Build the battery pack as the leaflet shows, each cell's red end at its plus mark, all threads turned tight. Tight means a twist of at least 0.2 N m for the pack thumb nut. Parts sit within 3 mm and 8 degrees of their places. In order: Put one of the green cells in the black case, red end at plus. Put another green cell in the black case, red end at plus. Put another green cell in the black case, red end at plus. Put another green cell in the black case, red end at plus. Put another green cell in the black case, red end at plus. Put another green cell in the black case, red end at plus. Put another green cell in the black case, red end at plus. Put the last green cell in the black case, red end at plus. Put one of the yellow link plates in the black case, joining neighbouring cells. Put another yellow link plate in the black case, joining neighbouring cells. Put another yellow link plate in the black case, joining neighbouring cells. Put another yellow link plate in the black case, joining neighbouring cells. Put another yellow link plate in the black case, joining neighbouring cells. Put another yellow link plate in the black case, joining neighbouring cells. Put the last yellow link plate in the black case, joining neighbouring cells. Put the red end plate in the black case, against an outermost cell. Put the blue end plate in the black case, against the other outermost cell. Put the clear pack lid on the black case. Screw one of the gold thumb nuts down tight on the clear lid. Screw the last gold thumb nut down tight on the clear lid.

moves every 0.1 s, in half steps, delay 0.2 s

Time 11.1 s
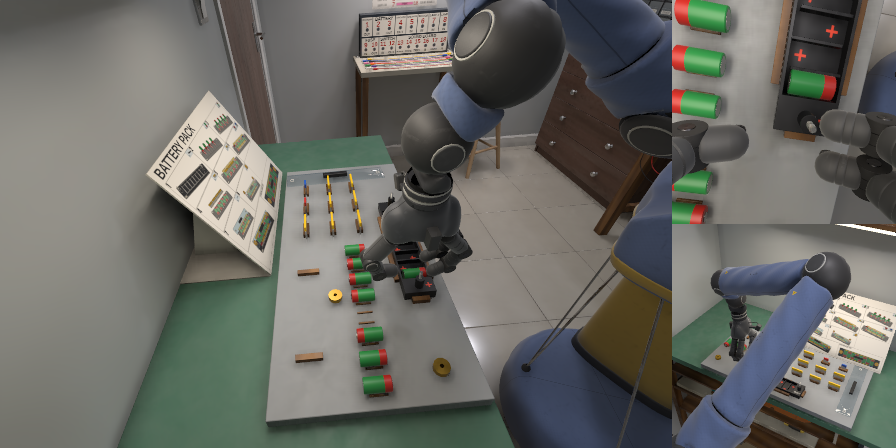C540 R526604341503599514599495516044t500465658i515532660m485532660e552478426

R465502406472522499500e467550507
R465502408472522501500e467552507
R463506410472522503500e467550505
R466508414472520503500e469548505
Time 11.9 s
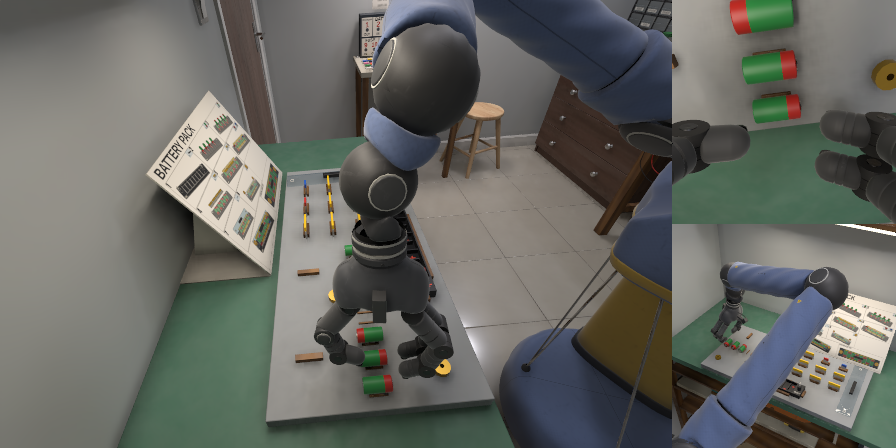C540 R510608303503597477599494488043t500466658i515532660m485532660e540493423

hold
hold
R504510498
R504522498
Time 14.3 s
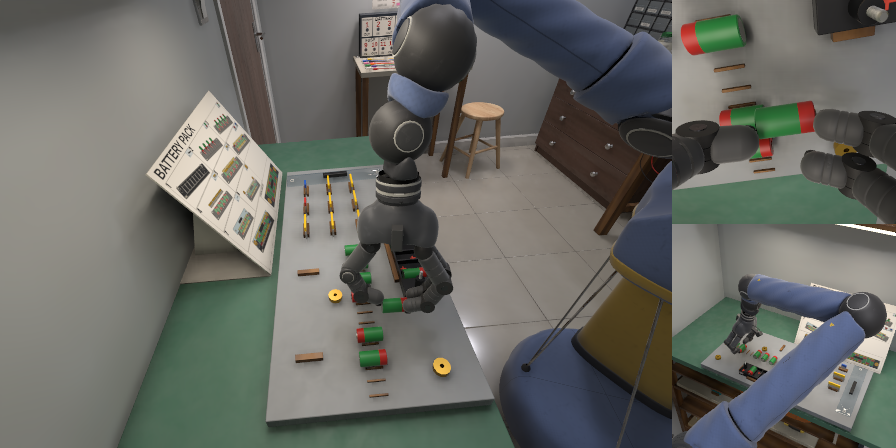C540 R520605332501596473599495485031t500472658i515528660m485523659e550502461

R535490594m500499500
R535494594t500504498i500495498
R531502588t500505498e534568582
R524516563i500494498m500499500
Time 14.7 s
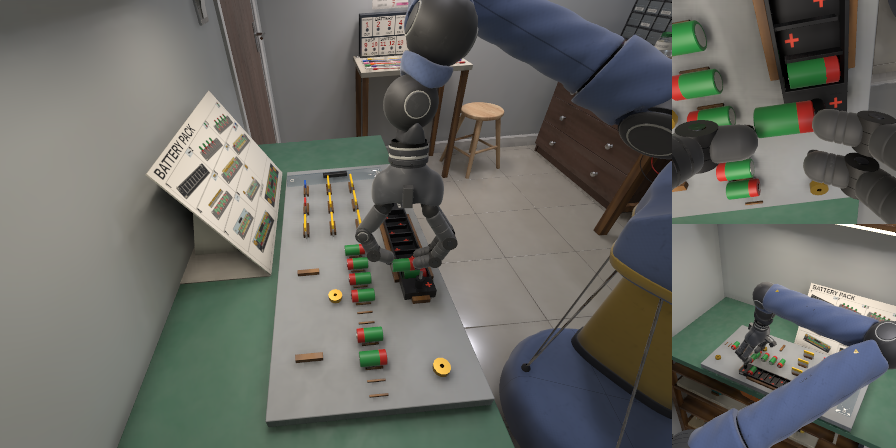C540 R527604352501596473599495485032t500471659i515528660m485524659e559512482

R513528535
R507520513
hold
hold
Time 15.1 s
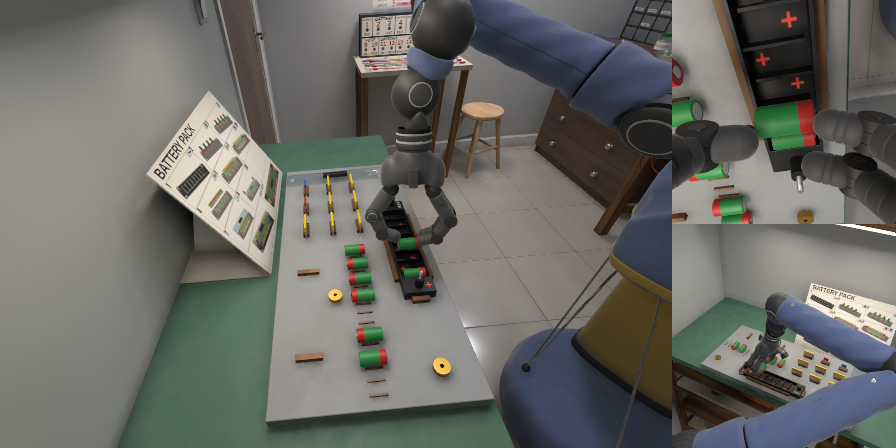C540 R531608364501596473599495485031t500472659i515528661m485523659e562520490

Rt500504499i500494498
R502500500
R502512500500498500500
R500524500500496500500t500503498
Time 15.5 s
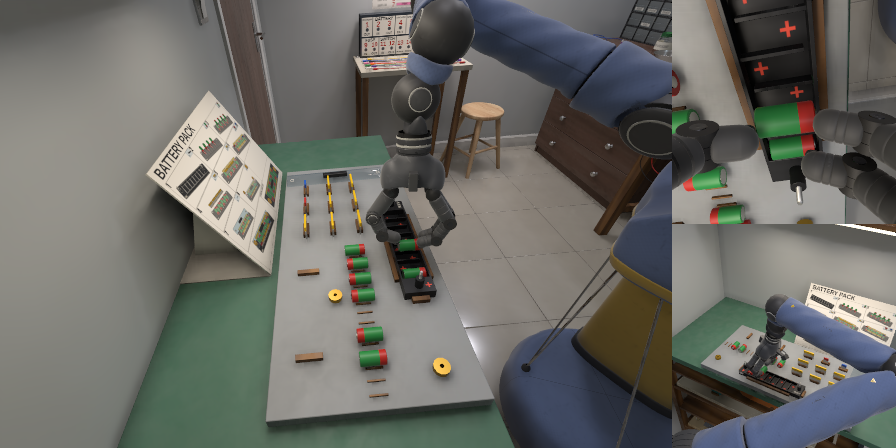C540 R531609364501597474599495485031t500472659i515528661m485523659e562520490

R500528500i500495498m500501500
R502522498t500502499i500496499
R504512498t500501500i500499500m500501500
Rt500499500i500501500
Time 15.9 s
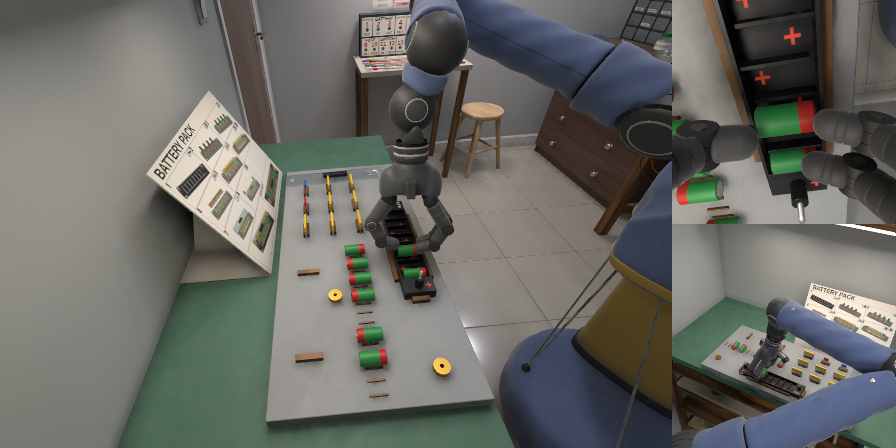C540 R531613364502597474599494487031t500472659i515528661m485523659e561522490

Rt500498500i500502500m500502500
Rt500496500i500504500m500503500
Rt500494500i500505500m500508500
Ri500503499
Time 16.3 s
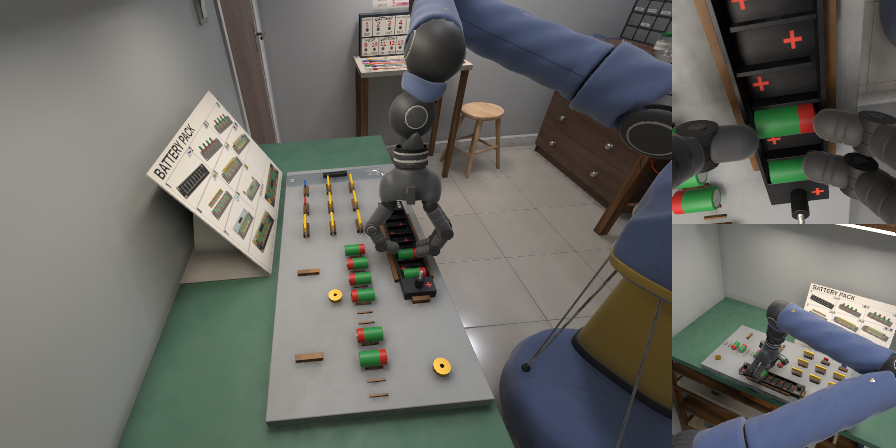C540 R531615364502597474599494487032t500471659i515529661m485524659e561522490

hold
Rt500499499
Rm500501501
hold
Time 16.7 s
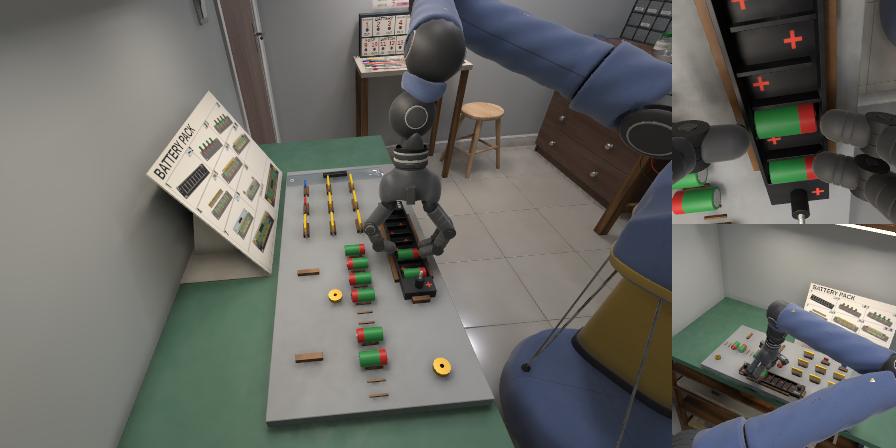C540 R531615364502597474599494487044t500466658i515533660m485532660e561522490

hold
R501474494
R496452481
R485446454
R473456427e471440431
R465474410e462442418
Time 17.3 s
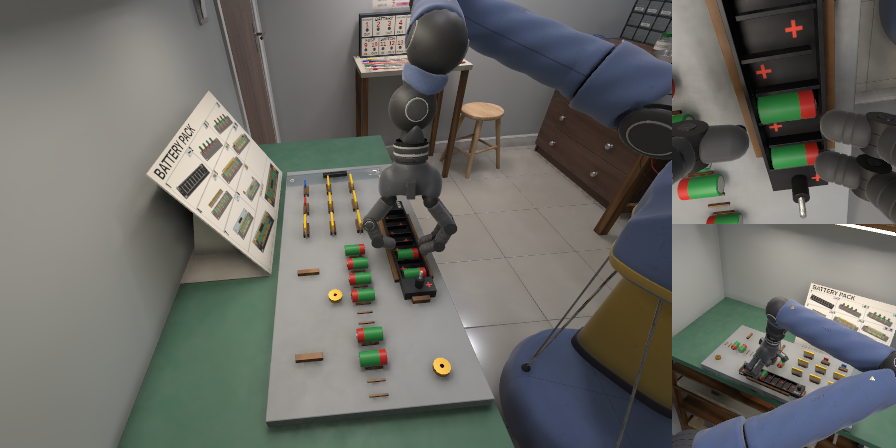C540 R530611363502596474599495487044t500466658i515533660m485532660e561519488

R463488404e459452411
R463492404e461460410
R463494406e465468410
R463494404498502502500e467474412
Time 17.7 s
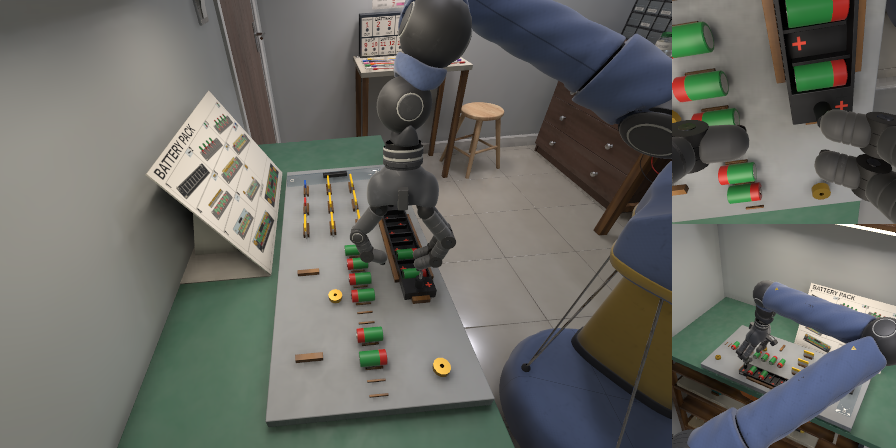C540 R522605342502597475599494487044t500466658i515533660m485532660e552502464

R463494404e467482410
R463502406
R467510412
R476524439
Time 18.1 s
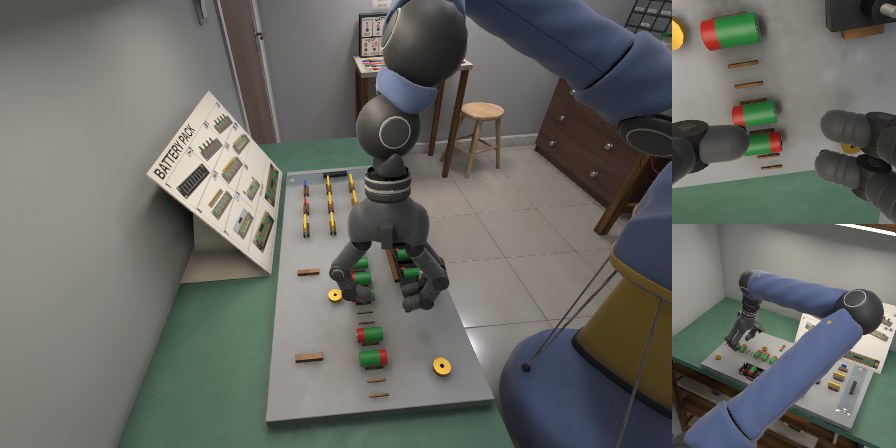C540 R513604322502597475599494486044t500466658i515533660m485532660e545496442

R487534469
R497524492
hold
hold
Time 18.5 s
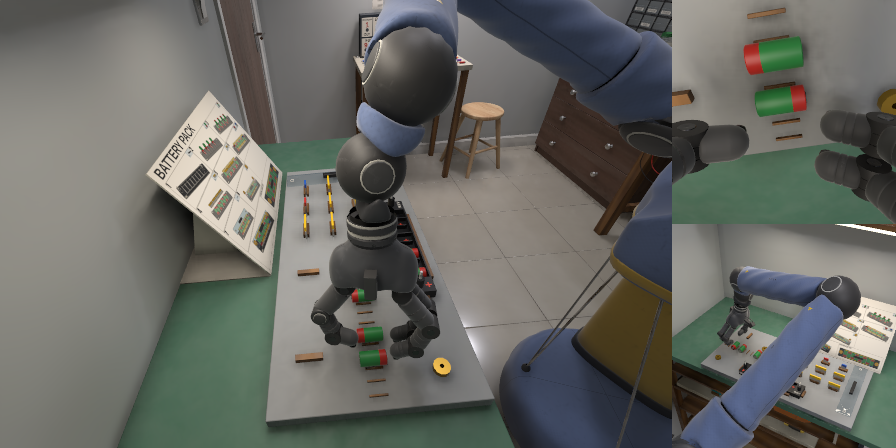C540 R508609311502597475599494486044t500466658i515533660m485532660e541496433

hold
R500510498
R500522498500502500500
R502526498
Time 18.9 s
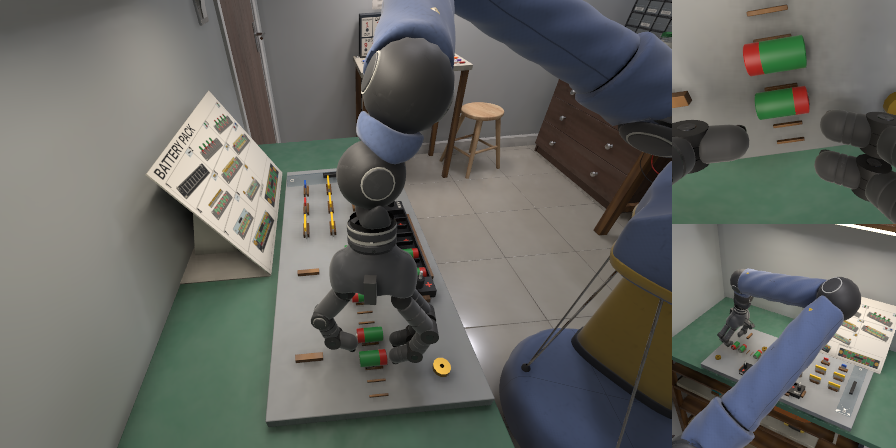C540 R508610311502597474599495486044t500466658i515533660m485532660e541497433

R504520498t500506501i500496500m500495500
R504510498i500495500e490518503
R502502498t500506500i500495500m500495500e492516503
Rt500504500i500495500m500496500e496510502
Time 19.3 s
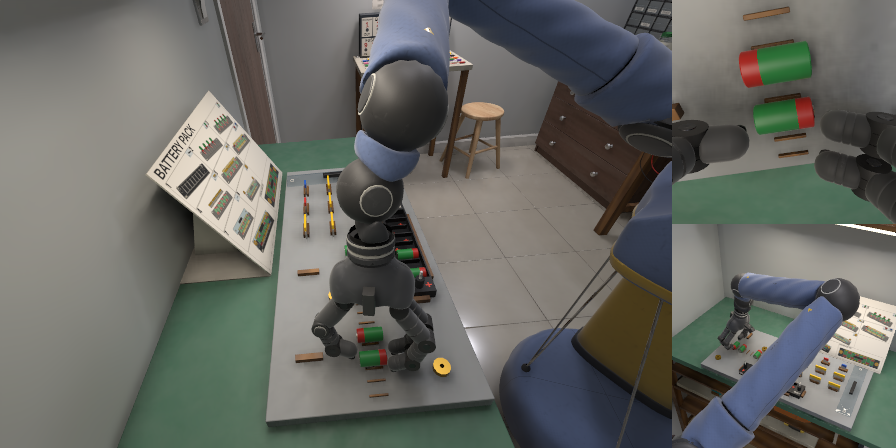C540 R508616310502597474599494485043t500466658i515532660m485532660e539499432

Rt500502499i500497499m500497499
Rt500507496i500493497m500494497
Rt500512493i500489495m500491495
R504494500t500510495i500490496m500493497
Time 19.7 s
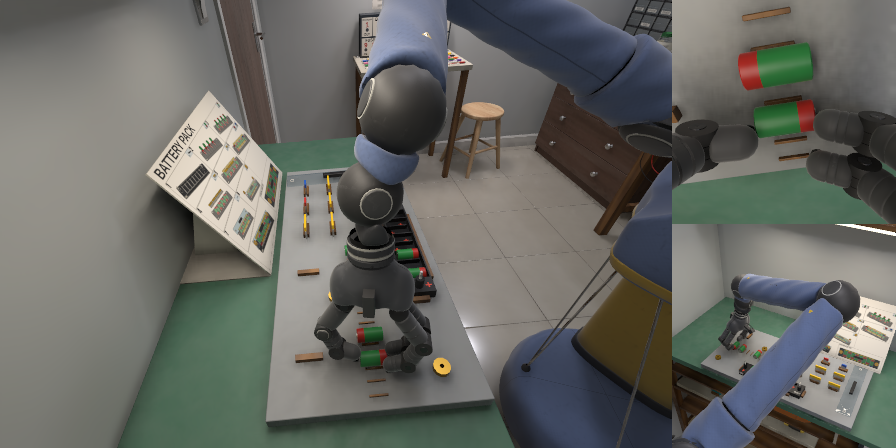C540 R508616310502597474599494485033t500471659i515528661m485526660e539500433

R505474507i500488496m500495499
R508452517t500507498i500488496m500499501
R517442546t500506498i500489496m500501501
R527450573t500504498i500491496m500503501
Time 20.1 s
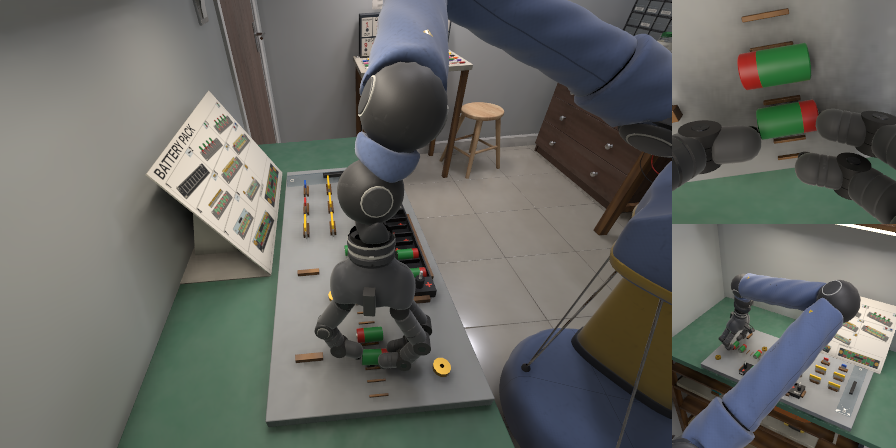C540 R508615311502597474599494485028t500474658i515530661m485518656e540499433

R531466592t500502499i500492497m500504502
R532482598t500501499i500493497m500504502e528528597
R534492600t500501500i500494498
R534494600t500501500i500495498m500502501
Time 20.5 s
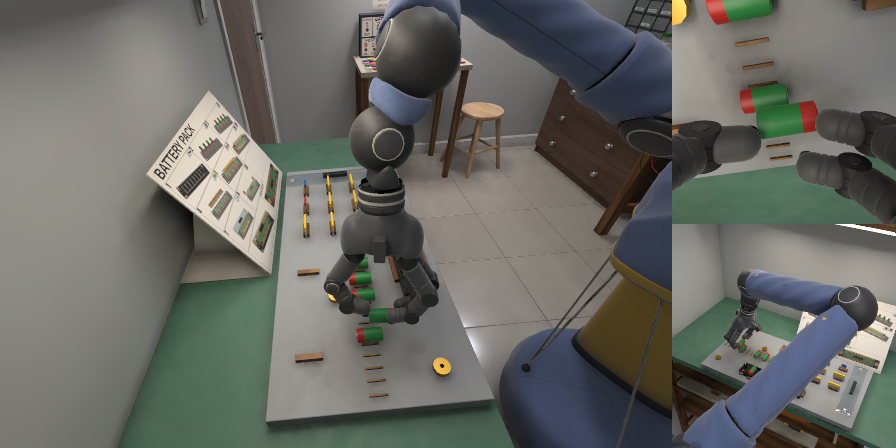C540 R513605325501596474599495485029t500473658i515529661m485520658e546497449

R536490600t500501500m500502501
R536490600i500497498
R536490600e541562595
R534492600t500502499i500497499e541574595
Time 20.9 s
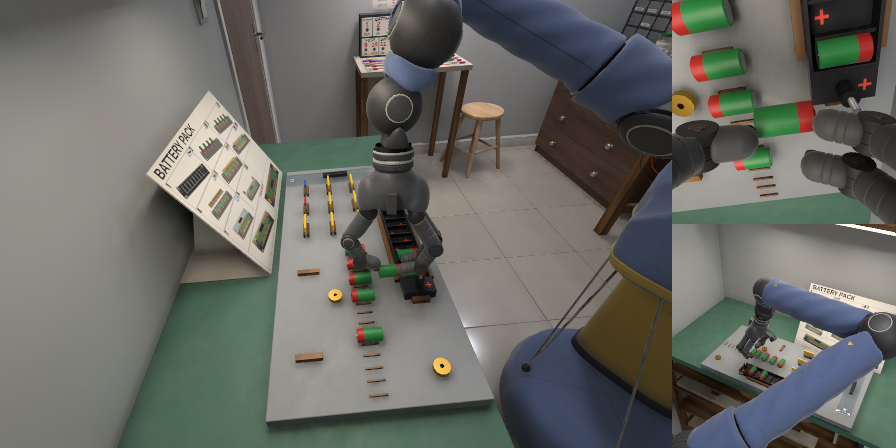C540 R520604346501596473599495485031t500471659i515528661m485523659e555505472

R532500600e540582586
R533508592t500503499
R526524565t500503498i500496498m500499499e527564551
R514534536t500504498e517530526
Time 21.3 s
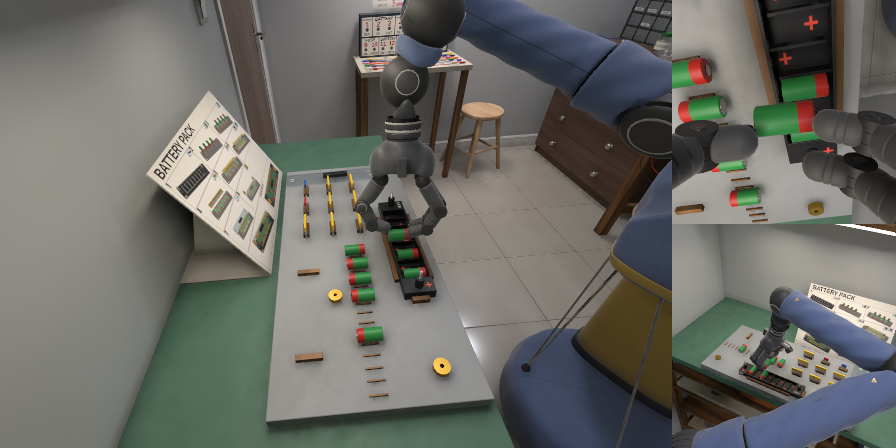C540 R527603368501596473599495485031t500471659i515527660m485524660e564521492

R505524513i500495498
R504506502m500499500
hold
Rt500504498i500494498m500499500
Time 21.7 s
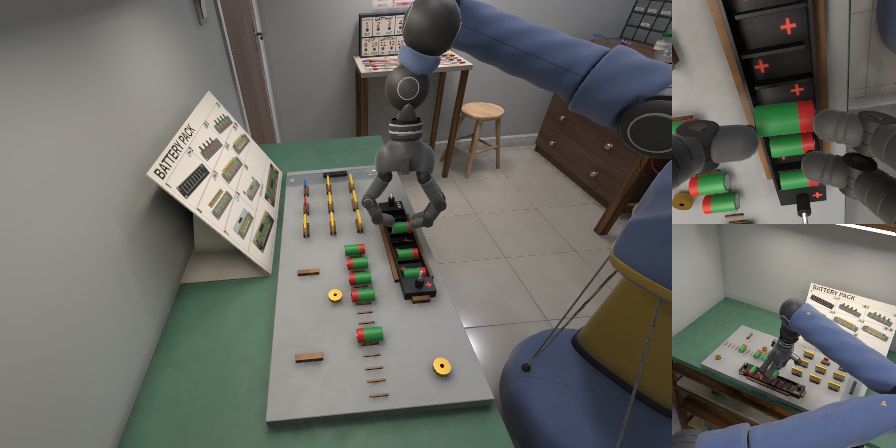C540 R530609377501596473599494485031t500472659i515528660m485523659e568530500

R502498500
R500512498500496500500e502500502
R500526498500492500500e504492500
R502528500500492500500t500503499i500495498e504492500
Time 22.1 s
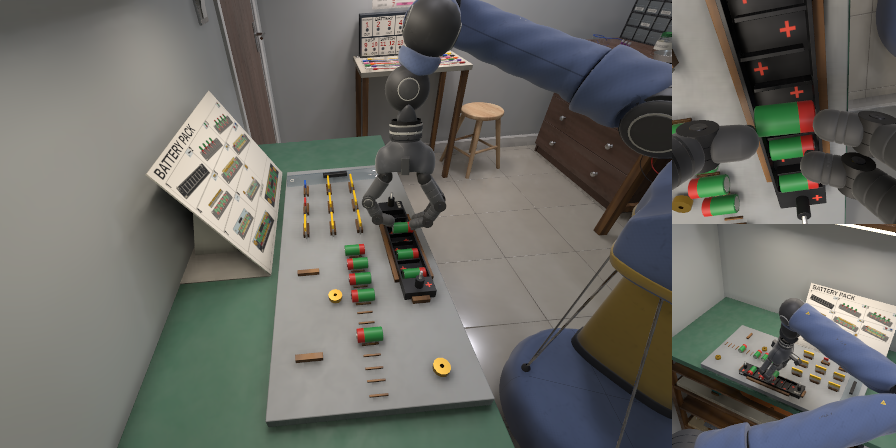C540 R530609377502597474599494485030t500472659i515528660m485522659e569529500

R504522500i500496499e504500502
R504510500t500501500i500499500
Rt500499500i500501500m500501500
Rt500497500i500502500m500503500
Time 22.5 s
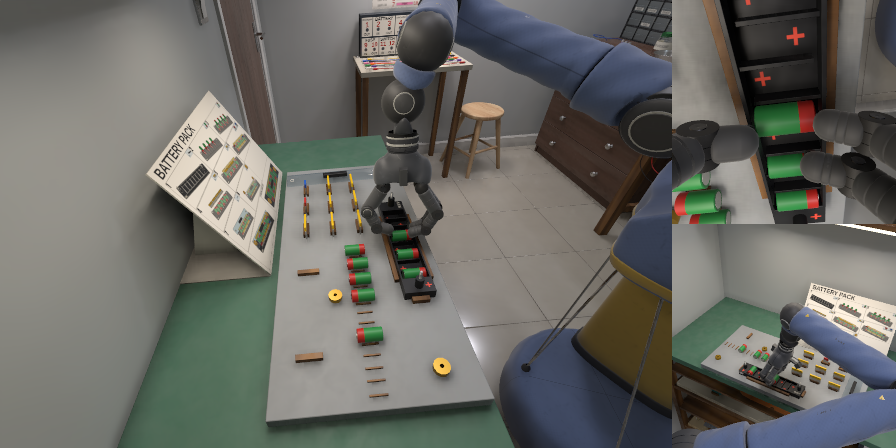C540 R530615377503597474599494490030t500472659i515528661m485522659e569526499

R502498498t500496500i500504500m500504500
Rt500494500i500505500m500509501
Rt500496500i500503500
hold
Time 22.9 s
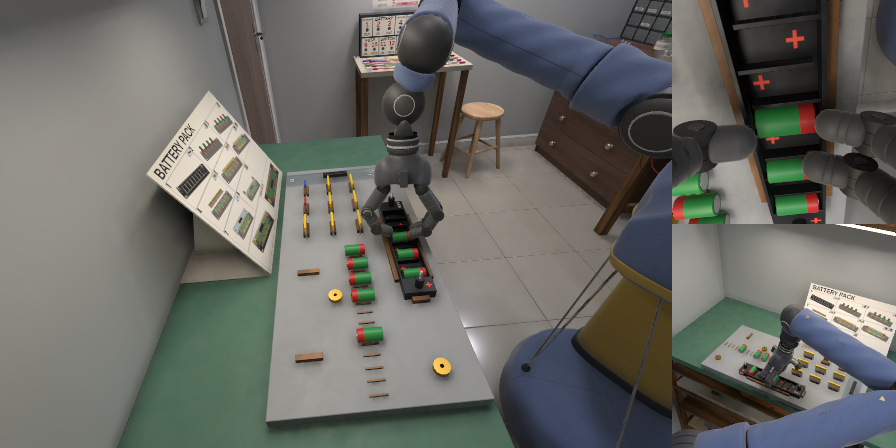C540 R530615377503597474599494490035t500470659i515530661m485524659e569527499

Ri500500499
hold
Rm500501500
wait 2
R496476498504498500500e503462488
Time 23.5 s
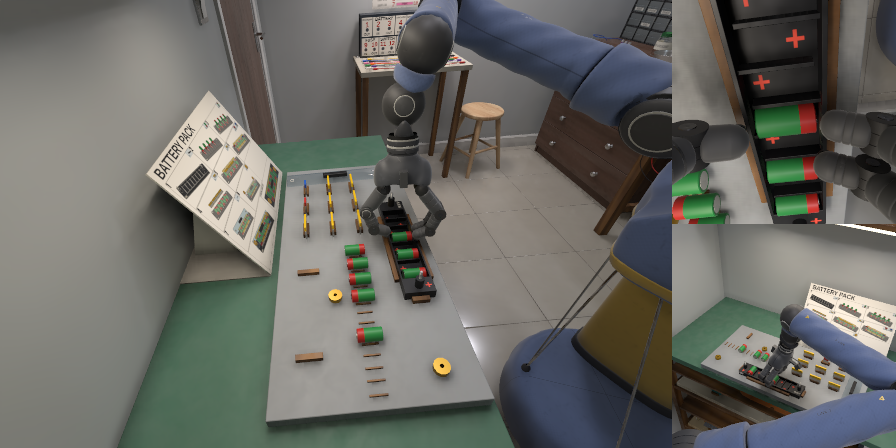C540 R530615377503597474599494490044t500466659i515532660m485532660e569527499

R488456497508494499500e503416468
R477460494514488499500e494392441
R465476492520482500500e478394415
R459486490524480500500e470404400
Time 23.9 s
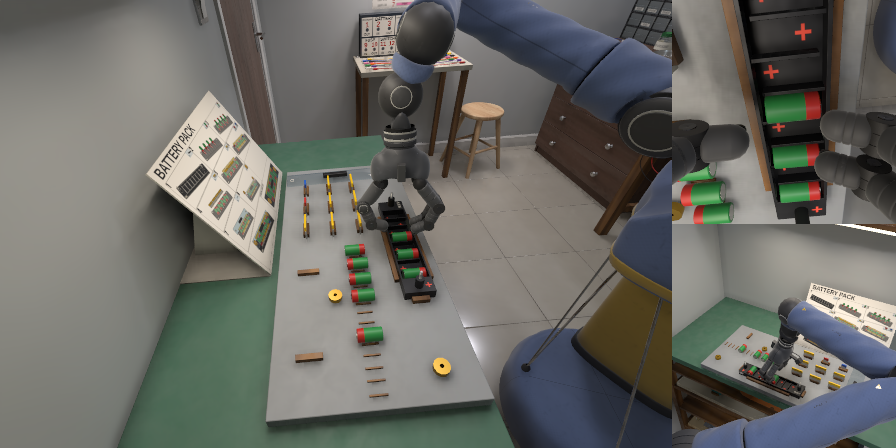C540 R528610377504597478600494493044t500466659i515532660m485532660e569517496

R459488490526480501500
R455494489528478503500
R451502487530476505500
R449508487532474505500
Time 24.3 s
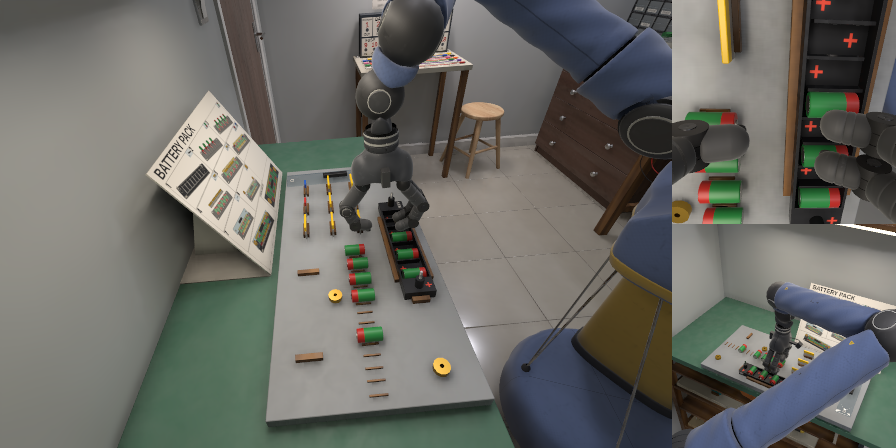C540 R518608376506600497600494507044t500466659i515532660m485532660e564494474

R449508487531474507500
R455506489527478509500
R473502493517484508500
R490500499508494505500
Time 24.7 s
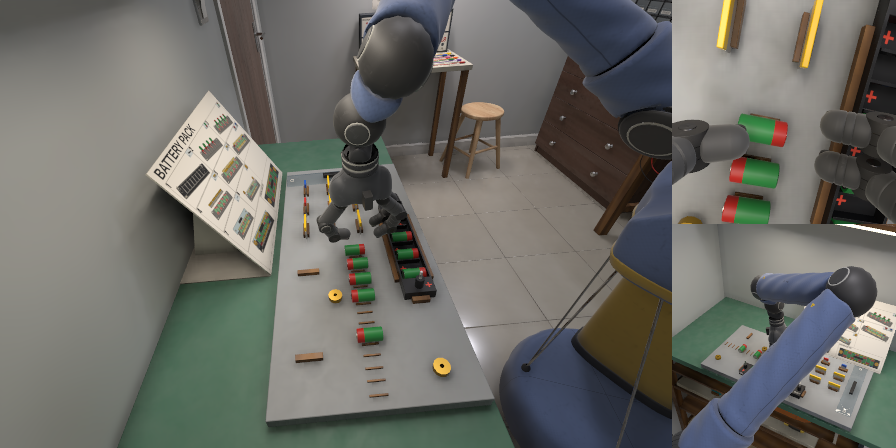C540 R506610374501597523596493526044t500466659i515532660m485532660e556478439

hold
hold
R504508496
R505520494
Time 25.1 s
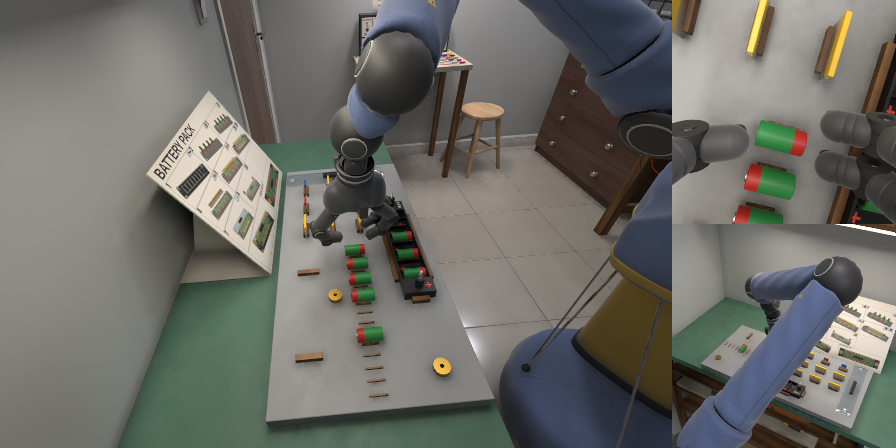C540 R504611374498597526596494528044t500466659i515532660m485532660e556477435

R502524496
R502520500t500506499i500496500m500496500
R502512500i500495500m500495500
Rt500506499
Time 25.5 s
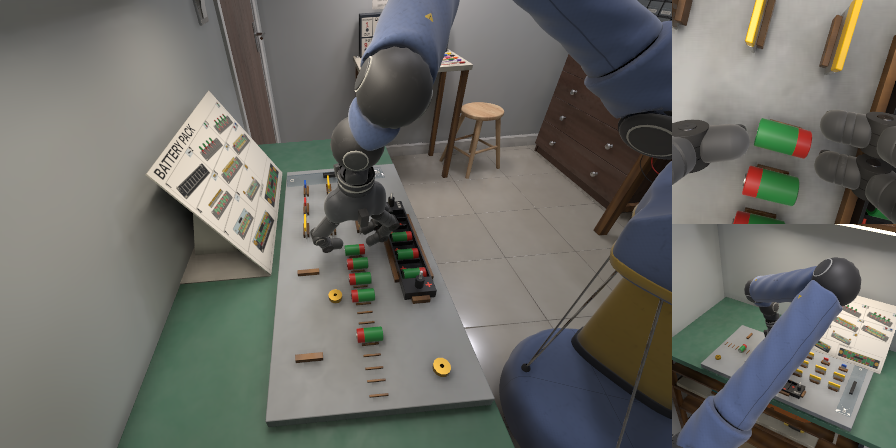C540 R504615373498597526596494528044t500466659i515532660m485532660e554478434

R502498498t500504500i500495500m500495500
Rt500499500i500499500m500499500
Rt500505497i500495498m500494497
Rt500511494i500492496m500490495
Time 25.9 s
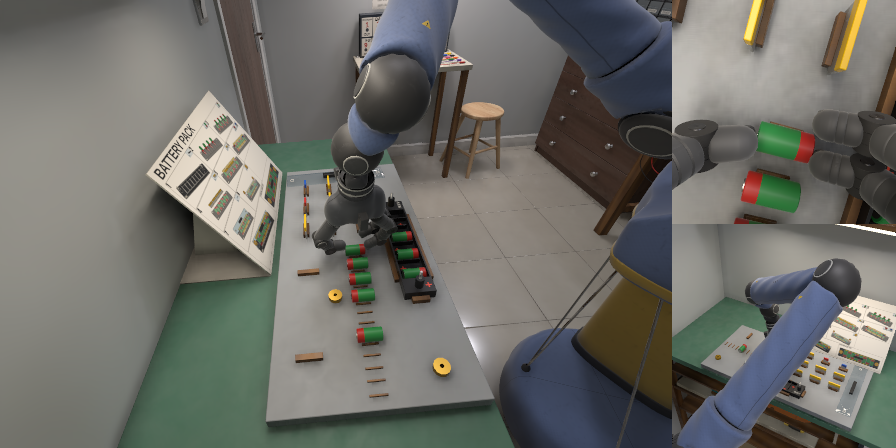C540 R504617373498597526596494528033t500471659i515526660m485528660e553479434

R504494500i500492496
R513476507t500512496i500493498m500488496
R524460517t500509497i500497500
R551464537i500499501m500487496e524494557
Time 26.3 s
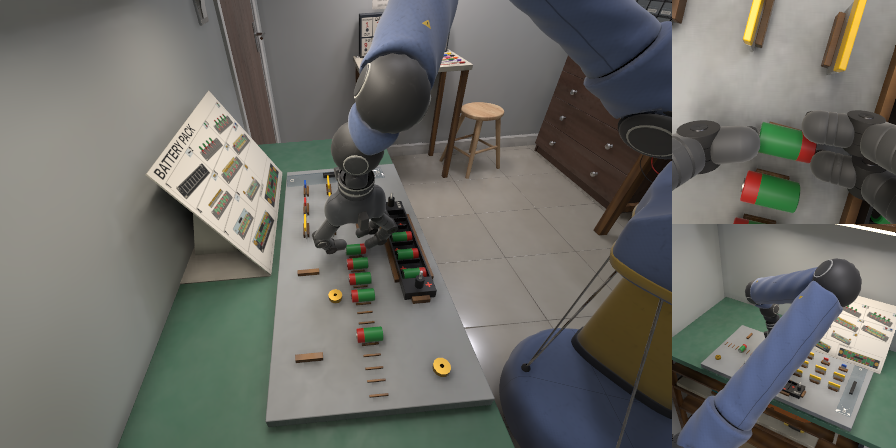C540 R504616373498597526596494528029t500473657i515519656m485530660e553479434

R573476558t500505498i500502502m500488496e530504579
R582486569t500503498i500504502m500490496e535508588
R580488566t500502499i500504502m500491497e538508580
R569490553t500501499i500504501m500493497e541492554
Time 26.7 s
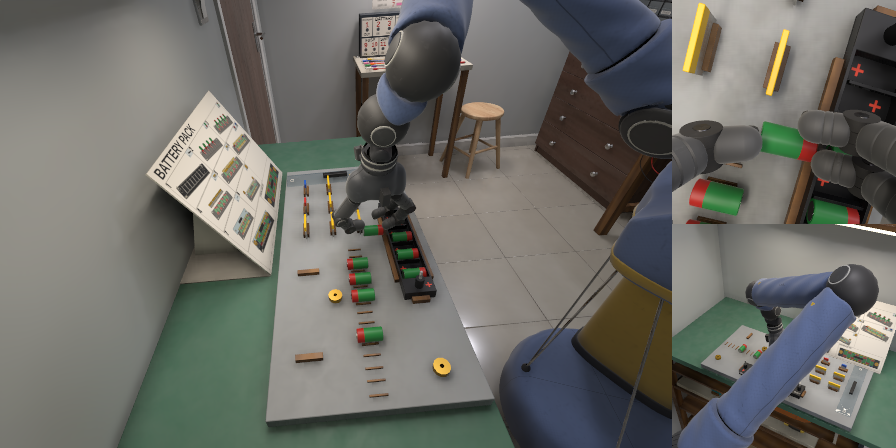C540 R516610383498597525596495529027t500474658i515518657m485530661e560477446

R552492537t500501499i500503501e540476526
R530492519i500503501m500495498e523480506
Rt500501500
R502498502
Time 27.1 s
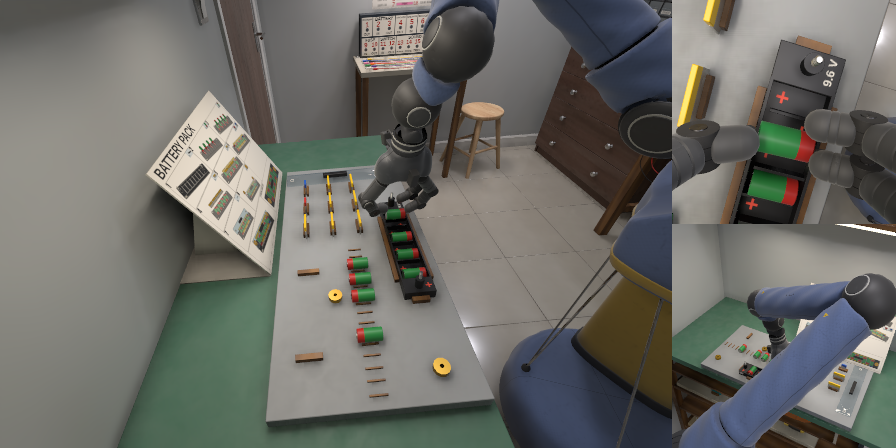C540 R528609393497597525596495529031t500472659i515523659m485528661e569475459

Rt500502499m500495498
Rt500503499
Rt500504498i500499500m500495498
R504504498
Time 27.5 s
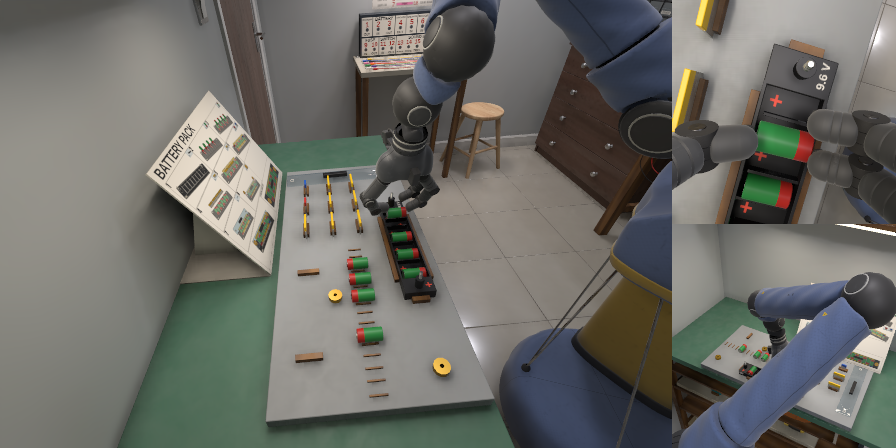C540 R529609394498597526596494529032t500471659i515524659m485527661e570474459

R504520500500502500500
R502528500
R502526500500502500500
R502516500t500502499m500497499
R504506500t500501500m500499500
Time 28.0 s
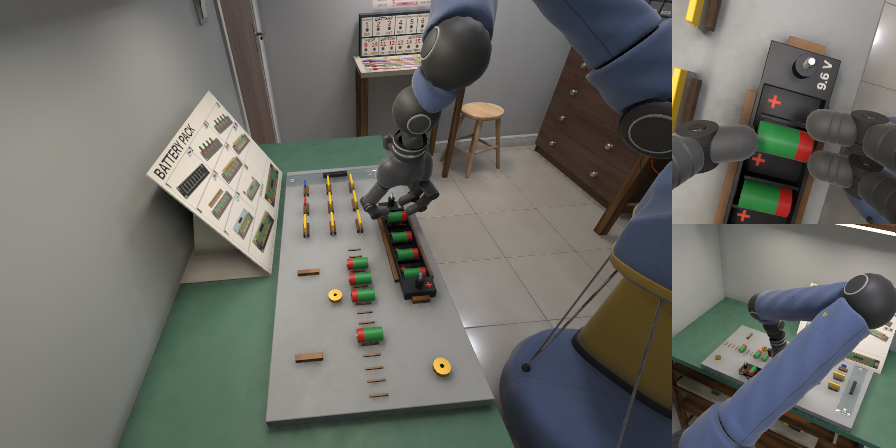C540 R529613394499597526596494528031t500471659i515523659m485528661e568475458

Rt500498500i500502500m500502500
Rt500497500i500503500m500503500
R502498498t500495500i500505500m500505500
Rt500495500i500508501
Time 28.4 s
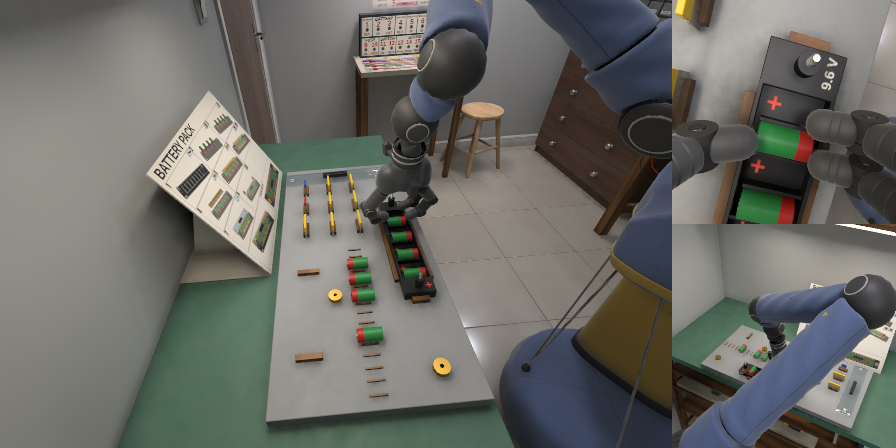C540 R529615394499597526596494527032t500471659i515524659m485528661e567477458

Rm500503499
Rt500499499m500501499
Ri500502500
hold
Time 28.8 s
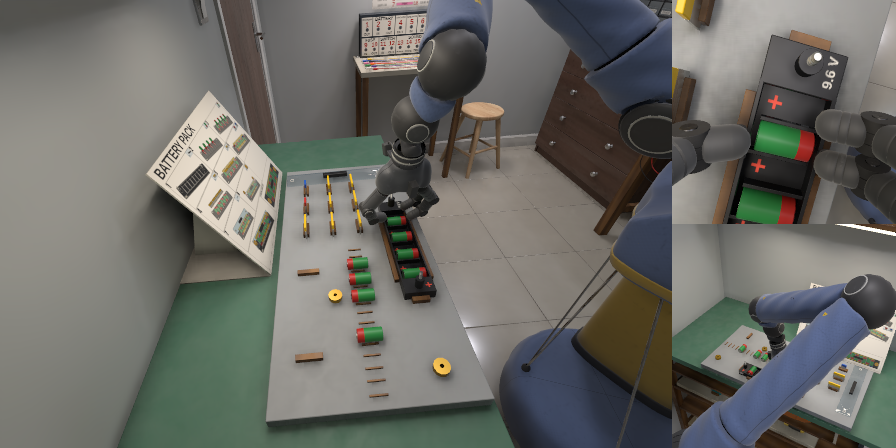C540 R529616394499597526596494527043t500466659i515530660m485532661e567477458

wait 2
R499472490498502500500
R496450476496504500500
R488452444490510499500
R478468415484516496500
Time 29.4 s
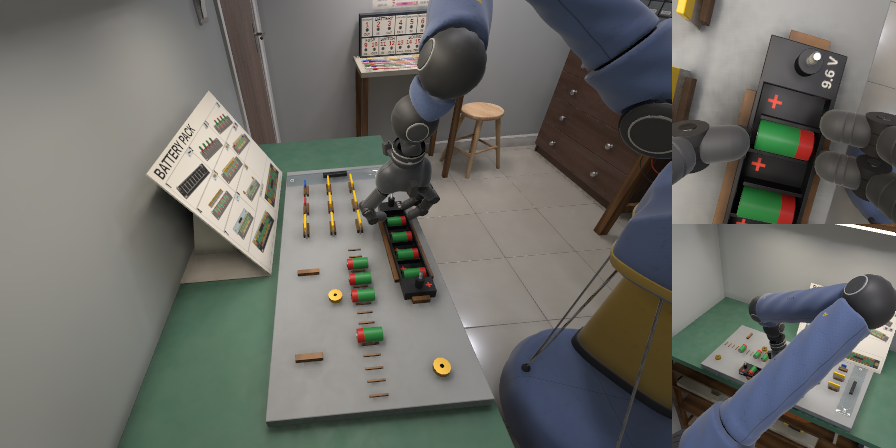C540 R529614393499597525596494527044t500466658i515532660m485532660e568476458

R470484400481518494500
R470492396478518496500
R472494397476518498500
R472494397476518500500
